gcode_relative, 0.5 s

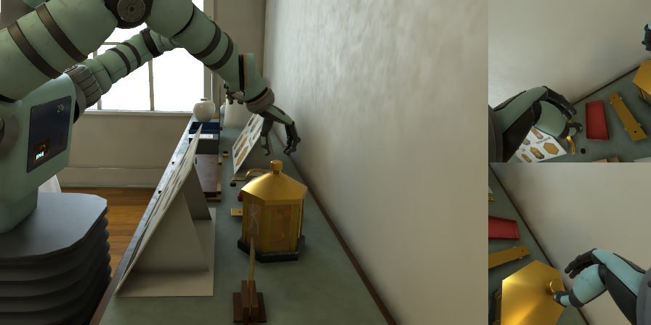R 611 38 249, 0 0 -100, 96 26 0, 35, tips 13 15 104, 18 63 105, 3 63 105. L 519 250 335, 0 0 -100, -94 -34 0, 16, tips 12 -26 105, 18 -53 105, 4 -54 105. Base. Camera 485 -775 469, 6 95 -29, 100 -5 3

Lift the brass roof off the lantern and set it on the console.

T1 G91 G1 X0.6 Y-0.1 Z-37.4 A0.0 B0.0 C0.0 S23.8
T1 M100 (thumb) -0.3 0.2 -0.1
T1 M100 (index) 0.0 -4.4 0.0
T1 M100 (middle) 0.0 -4.0 -0.5
